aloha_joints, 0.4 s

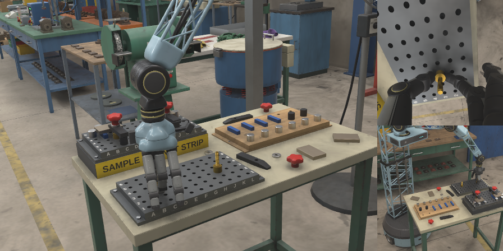R joints -25 79 20 72 -36 35 -84, 675 466 46, 0 0 -100, -80 59 0, 17, tips 0 -21 175, 30 101 174, 0 19 177, -30 101 174. Torso joints 840. Camera -29 1169 570, 60 -72 -35, -78 -63 -6
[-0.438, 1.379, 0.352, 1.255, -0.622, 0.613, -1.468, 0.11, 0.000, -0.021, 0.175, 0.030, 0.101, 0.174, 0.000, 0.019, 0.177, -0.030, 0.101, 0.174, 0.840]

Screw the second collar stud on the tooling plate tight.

[-0.536, 1.349, 0.189, 1.260, -0.359, 0.561, -0.795, 0.02, 0.000, 0.007, 0.161, 0.030, 0.099, 0.175, 0.000, -0.024, 0.152, -0.030, 0.099, 0.175, 0.840]
